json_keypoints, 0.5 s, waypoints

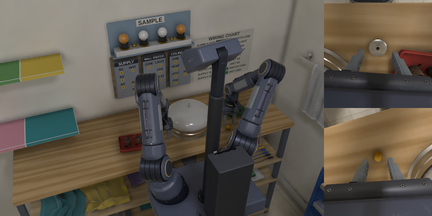R 402 -345 915, 0 0 -100, 15 99 0, 42. L 403 57 914, 0 0 -100, 8 100 0, 62. Base. Camera -819 460 2042, 77 -26 -58, -34 -94 -3
{"right": {"points": [401.5, -345.1, 1035.2, 397.2, -375.6, 915.2, 406.3, -314.4, 915.3]}, "left": {"points": [403.3, 56.5, 1034.1, 406.6, 97.9, 914.3, 399.7, 16.1, 914.0]}, "base": [0.0, 0.0, 0.000]}

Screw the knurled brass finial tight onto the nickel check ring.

{"right": {"points": [402.0, -345.0, 993.9, 397.8, -375.5, 873.9, 406.9, -314.3, 874.0]}, "left": {"points": [403.2, 56.5, 992.1, 406.6, 97.8, 872.2, 399.7, 16.1, 871.9]}}
